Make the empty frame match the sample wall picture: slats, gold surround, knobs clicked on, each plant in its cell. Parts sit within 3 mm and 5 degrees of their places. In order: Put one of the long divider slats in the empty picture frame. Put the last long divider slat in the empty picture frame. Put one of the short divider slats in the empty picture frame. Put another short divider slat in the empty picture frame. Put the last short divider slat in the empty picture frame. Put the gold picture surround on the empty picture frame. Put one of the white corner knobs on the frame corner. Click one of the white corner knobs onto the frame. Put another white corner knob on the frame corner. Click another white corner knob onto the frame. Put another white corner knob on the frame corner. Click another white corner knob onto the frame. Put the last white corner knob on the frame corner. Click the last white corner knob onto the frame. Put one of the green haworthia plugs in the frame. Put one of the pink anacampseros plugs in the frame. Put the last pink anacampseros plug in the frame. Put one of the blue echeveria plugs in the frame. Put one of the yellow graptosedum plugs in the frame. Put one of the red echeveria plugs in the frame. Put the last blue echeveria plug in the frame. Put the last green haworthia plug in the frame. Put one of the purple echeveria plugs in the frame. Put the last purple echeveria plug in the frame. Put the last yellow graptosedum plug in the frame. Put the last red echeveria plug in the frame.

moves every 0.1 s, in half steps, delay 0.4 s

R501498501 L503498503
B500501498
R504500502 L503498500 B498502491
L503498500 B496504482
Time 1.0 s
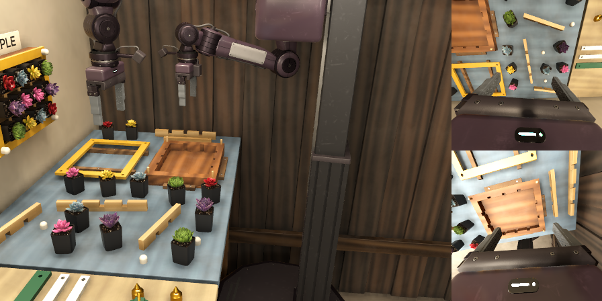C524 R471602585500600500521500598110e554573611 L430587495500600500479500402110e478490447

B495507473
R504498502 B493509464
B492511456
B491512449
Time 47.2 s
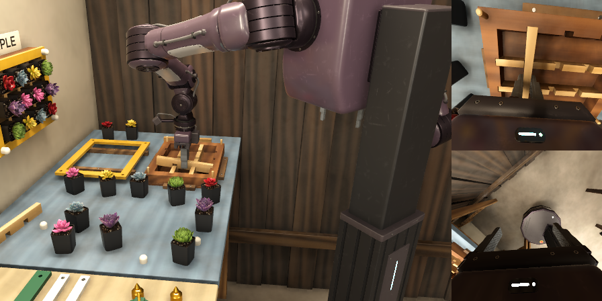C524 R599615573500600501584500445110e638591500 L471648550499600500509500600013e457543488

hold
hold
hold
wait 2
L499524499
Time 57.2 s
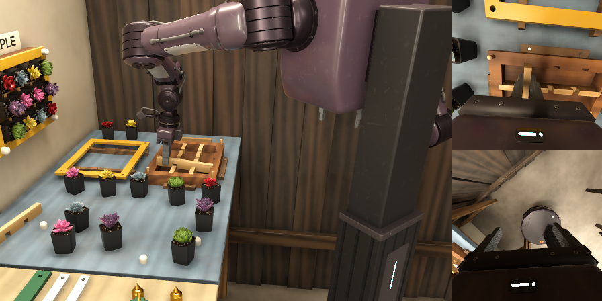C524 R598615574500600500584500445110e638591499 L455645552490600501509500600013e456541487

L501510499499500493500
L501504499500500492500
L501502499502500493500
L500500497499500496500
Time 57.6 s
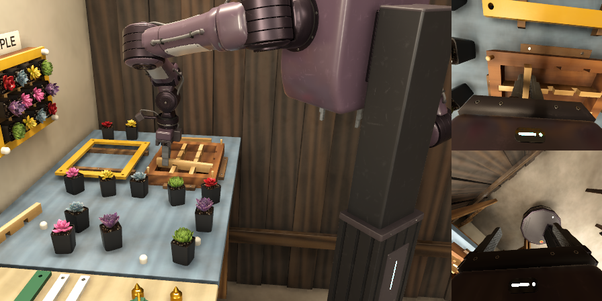C524 R598616574500600500584500445110e638591499 L455647552495600500509500600013e456542487

hold
L501500499
hold
hold
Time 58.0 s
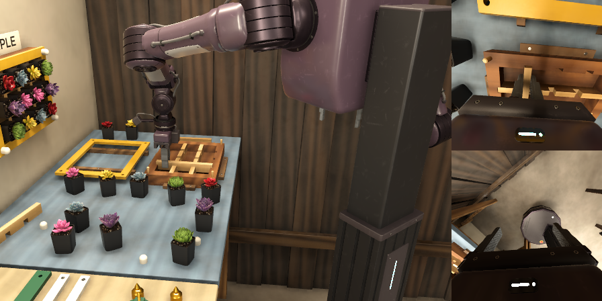C524 R598615574500600500584500445110e638591499 L455648552500600500509500600013e456543487

hold
hold
hold
hold
hold
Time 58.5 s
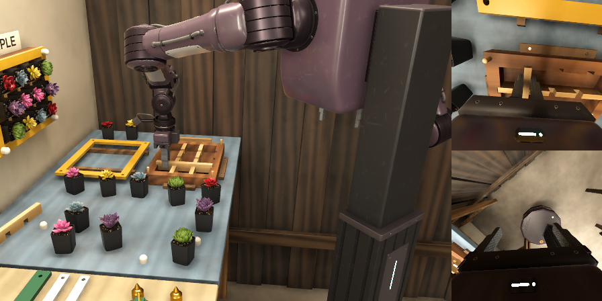C524 R598616574500600500584500445110e638591499 L455648552500600499509501600013e457543487

L501500499
L501502499
L501508499
L501512499
L501510499
L501504499
L501502499
hold
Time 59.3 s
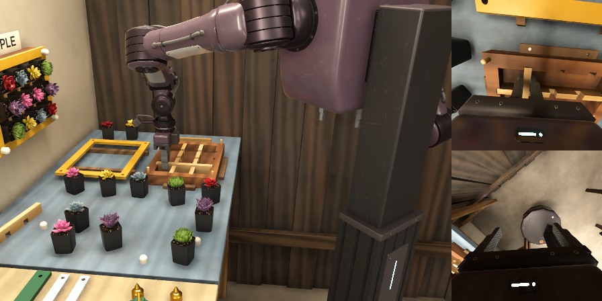C524 R598616574500600500584500445110e638591499 L455650552500600499509501600013e457544488

hold
hold
hold
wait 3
L501502499501500499513
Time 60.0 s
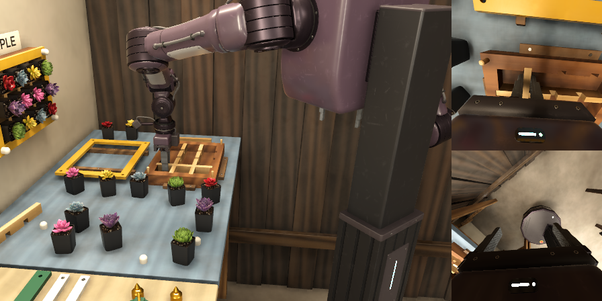C524 R598616574500600500584500445110e638591499 L455651552500600500509501600013e457544488

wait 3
L503494497e500490506
L503482497e497486503
L500462497
L499438490500496500500
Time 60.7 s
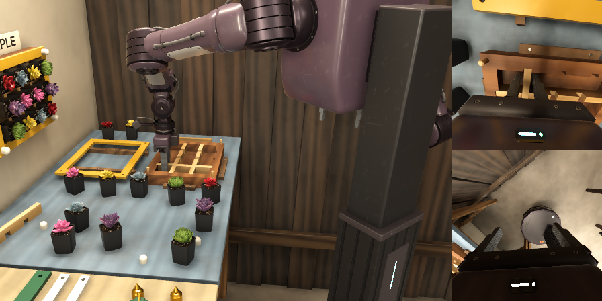C524 R598616574500600500584500445110e638591499 L455651552500600500509500600026e457545488

L491428476500490500497
L483440450500482500500
L475458427500474500500
L468472414500468500500
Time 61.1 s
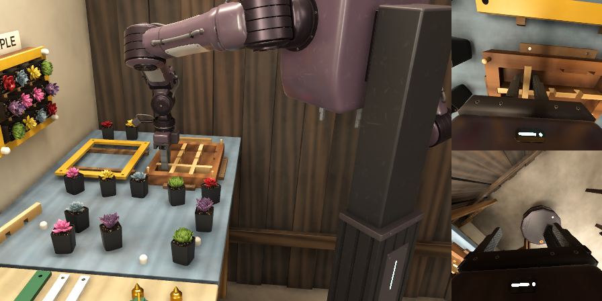C524 R598616574500600500584500445110e638590499 L455643551500600500508500600026e455540485

L467480407499464499500
L467482405499464499500
L465482406500464500500
L467482407499464501500
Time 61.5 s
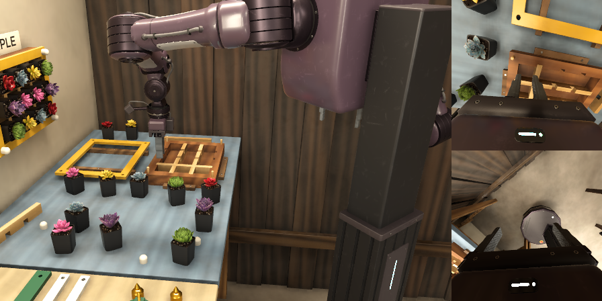C524 R598616574500600500584500445110e638590499 L450634540500600501492499600023e448535469

L468482406499464501500
L468482406500464500500
L465482406499464499500
L467482407499464499500
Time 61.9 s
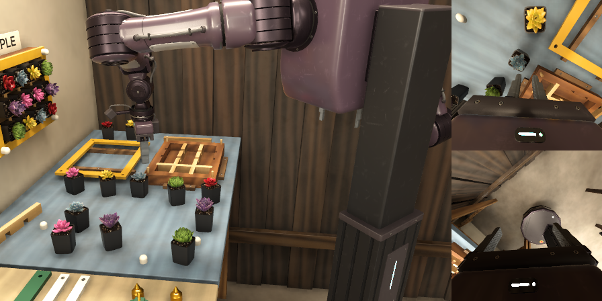C524 R598615574500600500584500445110e638590499 L442630519500600500465500594023e447532448

L467480407500464500500
L467480407500464500500
L468482409500464500500
L471484415500466500500
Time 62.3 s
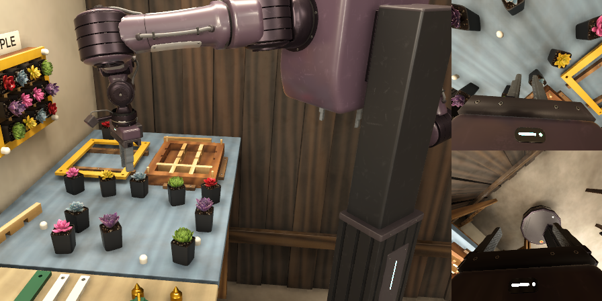C524 R598615573500600500584500445110e638591499 L434626498500600500440500580023e450529430

L476484429499474501500
L485488456499484501500
L493494479500492500500
L499498493500496500500
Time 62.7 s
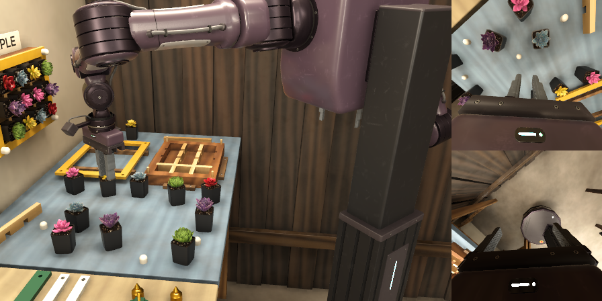C524 R598615573500600501584500445110e638591499 L425622475500600500418500558023e457525415

hold
hold
hold
hold
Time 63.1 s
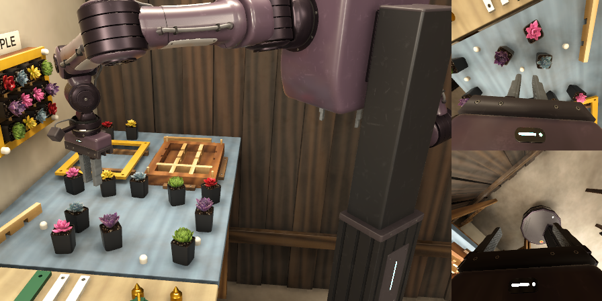C524 R598615574500600500584500445110e638591499 L423621469500600500414500551023e460524411

hold
L504498502
hold
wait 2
B502500499
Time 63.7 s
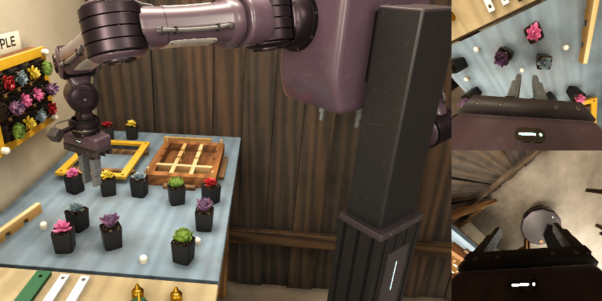C524 R598615573500600500584500445110e638591499 L423621469500600500414500551023e460524411

B511500495
L503498500 B523500489
B534500484
B542500481
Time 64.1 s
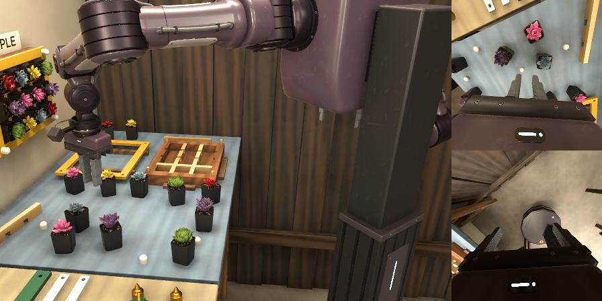C524 R598615574500600501584500445110e638591500 L423621469500600500414500551023e459524412

B547500479
B547500478
B544500479
B538500482
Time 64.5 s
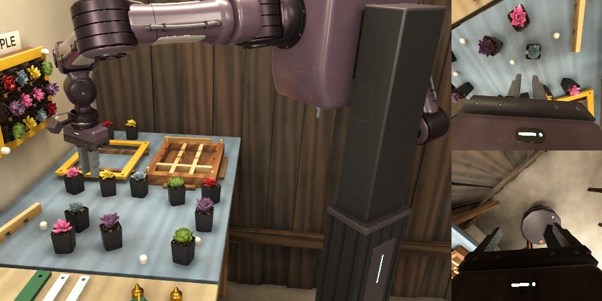C524 R594615586500600501581500441110e631591508 L414621491500600500417500555023e449524428

B528500486
B517500492
hold
hold
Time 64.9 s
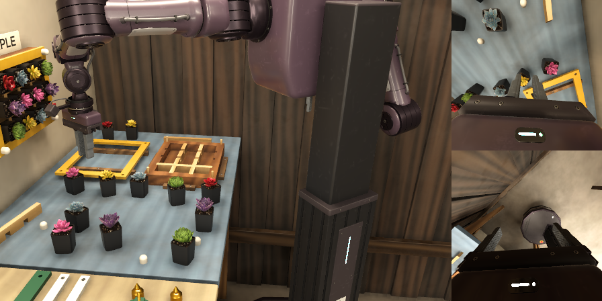C524 R590616600501600500577500436110e622591520 L404621516500600500420500560023e435523452

hold
hold
hold
hold
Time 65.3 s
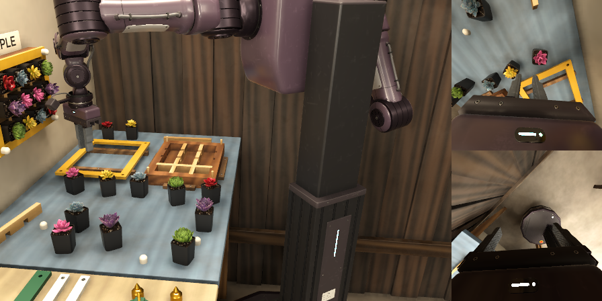C524 R590615602500600500576500436110e620590523 L403621519500600500421500561023e433523457

hold
hold
hold
hold
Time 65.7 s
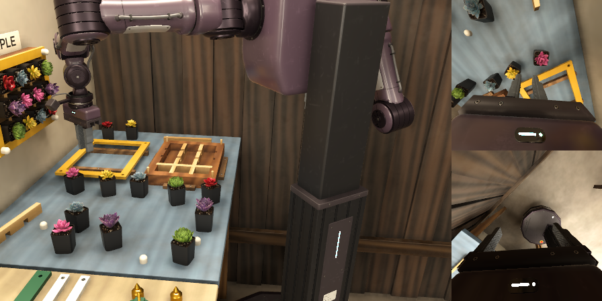C524 R590616602500600500576500436110e620591524 L403621520500600500421500561023e432524458

L502494487
L499486473
L496476443500498500500
L489470416500496500500
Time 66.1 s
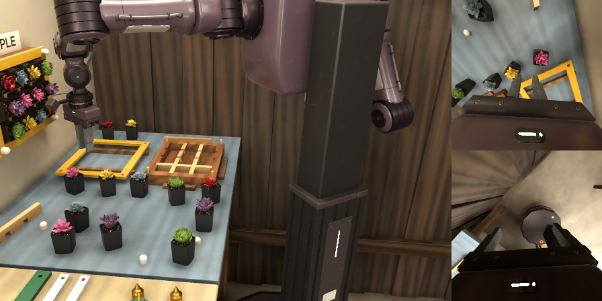C524 R590615602500600501576500436110e620591523 L403621519500600500421500561023e432524458

L481472402500490500500
L471480398500482500500
L465488397500478500500
L461492402500476500500e527494471
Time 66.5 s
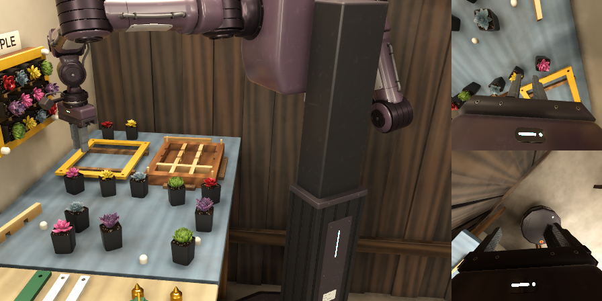C524 R590615602500600500576500436110e620591523 L401616505500600500419500559023e438521449

L458494402500474500500
L457498403500474500500
L448504408499476501500
L439512420499480501500
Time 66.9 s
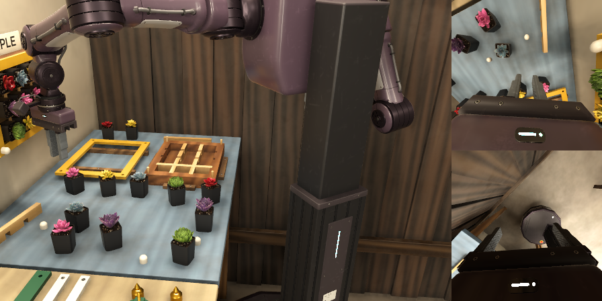C524 R590615602500600500576500436110e620591524 L392613483500600500410500544023e445518440

L429522441499488501500
L424530459
L441526479
L468516489
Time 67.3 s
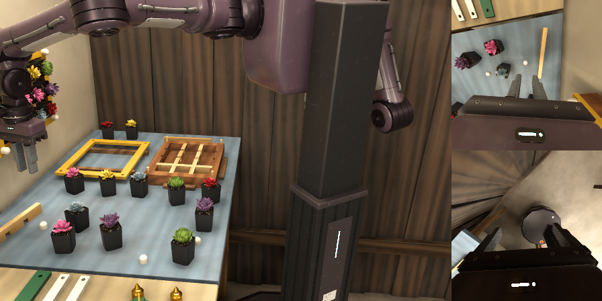C524 R590615602500600501576500436110e620591524 L379616463500600500404500528023e445517441

L487504495
hold
hold
hold
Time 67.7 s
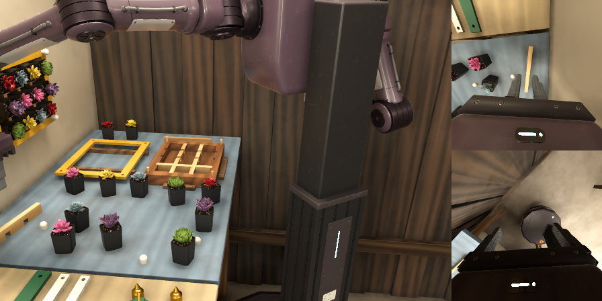C524 R589615602500600500576500436110e620591524 L368621459501600500404501528023e436521451

hold
hold
L503498500
L503498500
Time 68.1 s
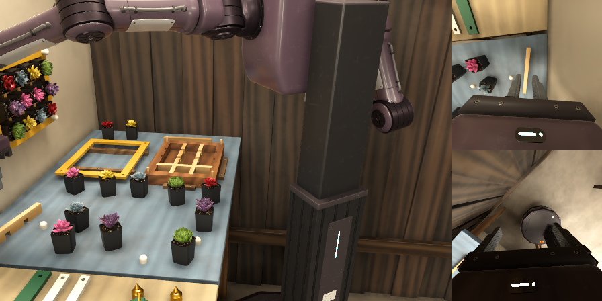C524 R590615602500600500576500436110e620591523 L368621459500600500404500528023e436521452

hold
hold
hold
hold
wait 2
